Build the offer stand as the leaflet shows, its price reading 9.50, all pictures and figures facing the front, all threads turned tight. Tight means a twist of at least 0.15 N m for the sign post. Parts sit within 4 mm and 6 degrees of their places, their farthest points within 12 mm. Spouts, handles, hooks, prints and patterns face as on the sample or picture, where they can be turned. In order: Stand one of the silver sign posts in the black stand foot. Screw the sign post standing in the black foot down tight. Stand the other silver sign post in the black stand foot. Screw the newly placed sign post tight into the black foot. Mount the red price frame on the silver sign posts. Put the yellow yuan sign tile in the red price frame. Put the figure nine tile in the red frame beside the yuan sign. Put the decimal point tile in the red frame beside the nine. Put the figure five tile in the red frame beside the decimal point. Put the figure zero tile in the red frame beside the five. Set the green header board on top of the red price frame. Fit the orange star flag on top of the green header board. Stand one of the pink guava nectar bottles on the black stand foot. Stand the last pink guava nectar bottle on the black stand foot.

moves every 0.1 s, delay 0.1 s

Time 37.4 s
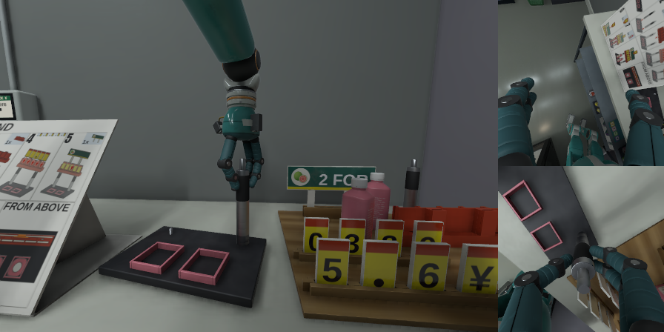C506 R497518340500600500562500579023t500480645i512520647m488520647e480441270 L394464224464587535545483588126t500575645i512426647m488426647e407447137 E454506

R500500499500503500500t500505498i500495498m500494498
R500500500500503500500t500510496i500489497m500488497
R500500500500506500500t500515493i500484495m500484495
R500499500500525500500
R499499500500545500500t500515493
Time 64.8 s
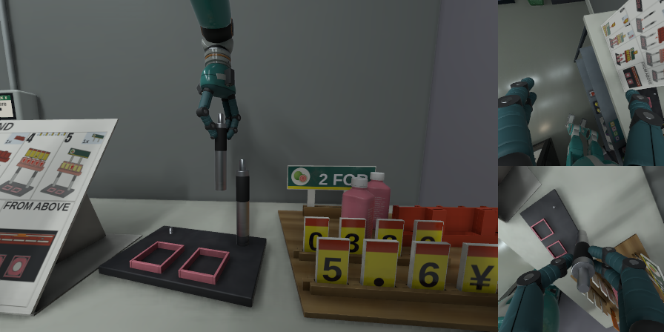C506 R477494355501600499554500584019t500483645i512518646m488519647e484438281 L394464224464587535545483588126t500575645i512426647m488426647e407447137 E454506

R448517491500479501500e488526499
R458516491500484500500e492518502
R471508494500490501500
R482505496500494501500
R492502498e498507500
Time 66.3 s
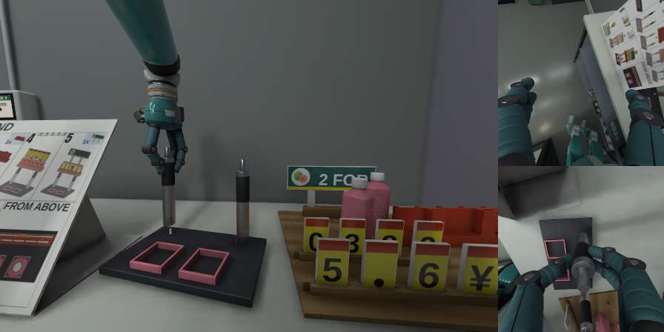C506 R454513350500600500524500597019t500483645i512518646m488519647e478452280 L394464224464587535545483588126t500575645i512426647m488426647e408447137 E454506

hold
hold
hold
R500500500
R499501500
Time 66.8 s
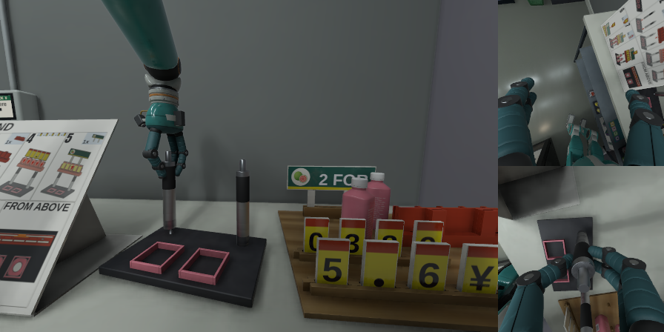C506 R454514351500600500524500597019t500483645i512518646m488519647e478453280 L394464224464587535545483588126t500575645i512426647m488426647e407447137 E454506

R499503500
R499504500
R500506500
R500499500
hold
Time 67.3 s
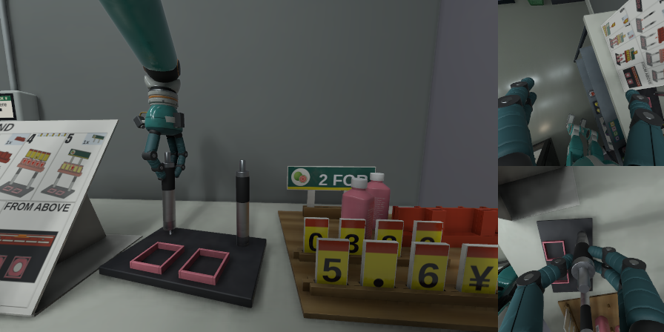C506 R453515351499600501524499597019t500483645i512518646m488518646e478453281 L394464224464587535545483588126t500575645i512426647m488426647e407447137 E454506

hold
hold
hold
hold
hold
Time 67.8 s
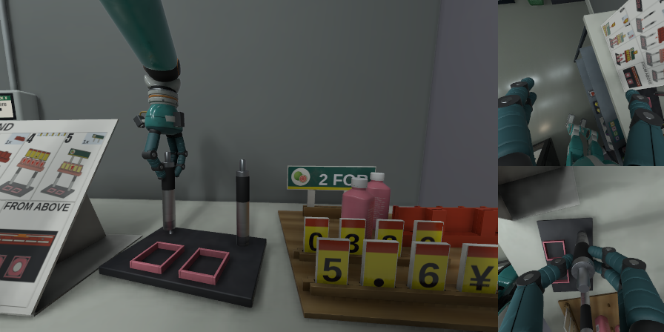C506 R453514351500600500524500597019t500483645i512518646m488518646e478453280 L394464224464587535545483588126t500575645i512426647m488426647e407447137 E454506

R500500501
hold
R500500501
R499500500
R499501499
R499500498
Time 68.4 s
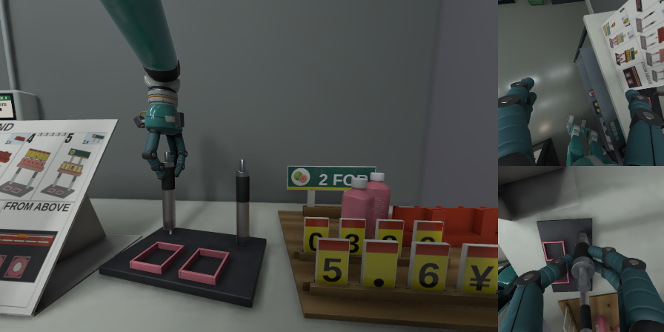C506 R453514351500600500524500597019t500483645i512518646m488518646e478453281 L394464224464587535545483588126t500575645i512426647m488426647e407447137 E454506

R500500498
R501500498
hold
R501500499
R502500500
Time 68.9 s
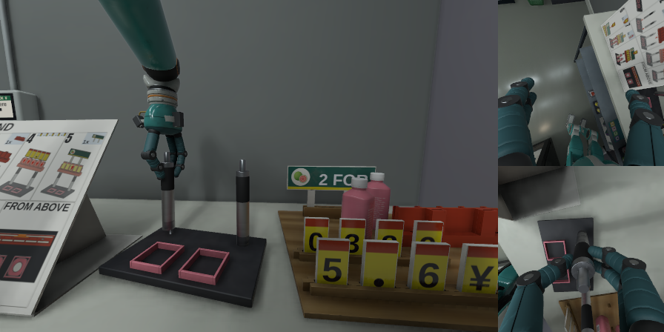C506 R453514350500600500524500597019t500483645i512518646m488518646e478453280 L394464224464587535545483588126t500575645i512426647m488426647e407447137 E454506

R502500501
R502500502
R501500502
R500500502
R499500502
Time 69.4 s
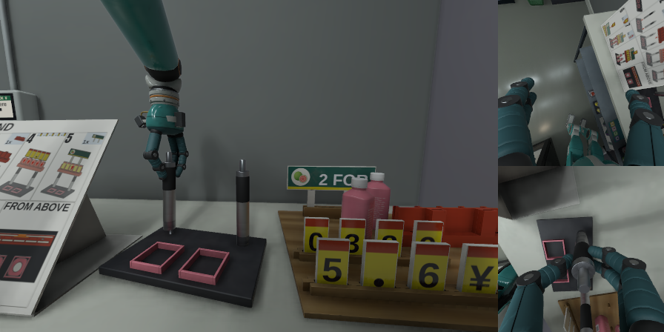C506 R454514351499600500524500597019t500483645i512518646m488518646e478453280 L394464224464587535545483588126t500575645i512426647m488426647e407447137 E454506

hold
R498500501
R499500499
R500500498
hold
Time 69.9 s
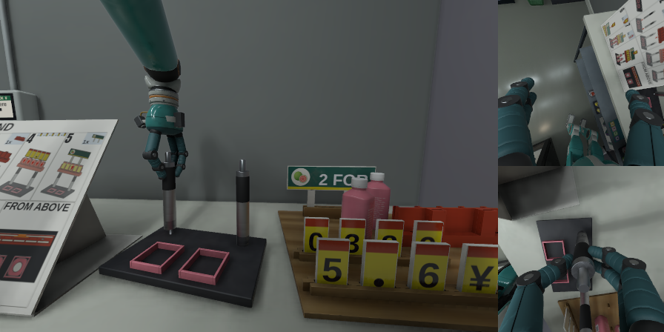C506 R454514351500600500524500597019t500483645i512518646m488518646e478453281 L394464224464587535545483588126t500575645i512426647m488426647e407447137 E454506

hold
hold
R500493500
R500485500
R500477500
R500476499500500499500
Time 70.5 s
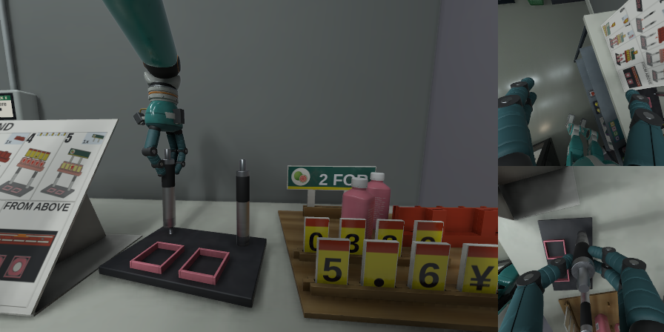C506 R453511351500600500524500597019t500483645i512518646m488518646e479452280 L394464224464587535545483588126t500575645i512426647m488426647e407447137 E454506

R500480499
R500486500
R500493500499500500500
R500497500
hold
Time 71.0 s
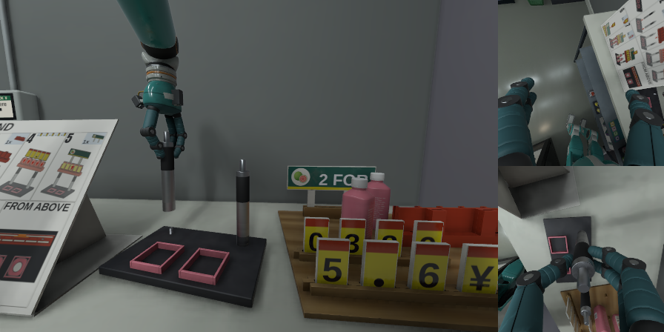C506 R453503350500600500524500597019t500483645i512518646m488518646e480448281 L394464224464587535545483588126t500575645i512426647m488426647e408447137 E454506

hold
R500507500
R500514500t500513496i500489496
R501520500 L500500500
R501520501
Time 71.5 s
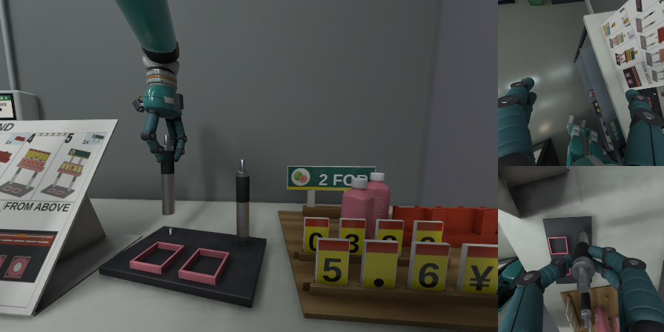C506 R453506350500600500524500597019t500482645i512518646m488518646e479450281 L394464224464587535545483588126t500575645i512426647m488426647e407447137 E454506

R501517501
R500511500
R500505499
hold
R500499500
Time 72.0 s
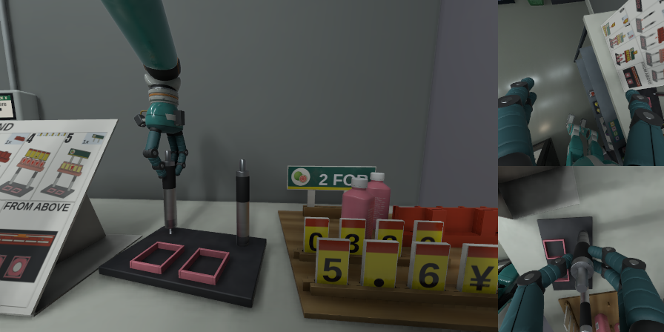C506 R454514351500600500524500597019t500482646i512518646m488518646e478453281 L394464224464587535545483588126t500575645i512426647m488426647e407447137 E454506

hold
hold
R500501500499500500500
R500502500498500501500
R500504500
